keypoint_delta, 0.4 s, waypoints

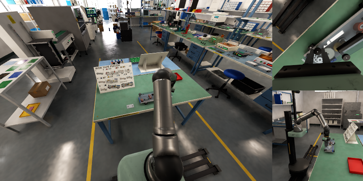R 318 695 654, 0 100 1, -93 0 37, 25. Base. Camera 1567, 0 70 72, 100 0 0

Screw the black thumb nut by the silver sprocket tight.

R500500501519500517482501477 B500500500
